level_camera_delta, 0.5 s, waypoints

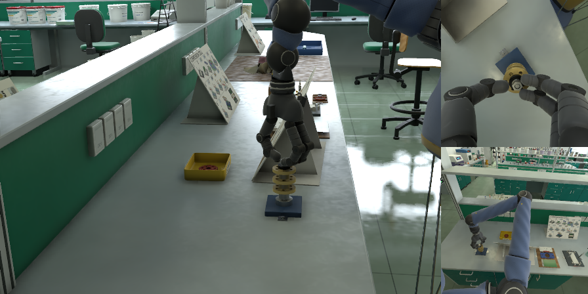R 143 466 1337, 1 100 0, 66 -1 -75, 19, tips 0 -21 159, 15 20 160, -15 20 160. Camera 590, -1 30 95, 100 3 0

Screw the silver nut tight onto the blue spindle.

R500499497499390501500t500500500i500500500m500500500
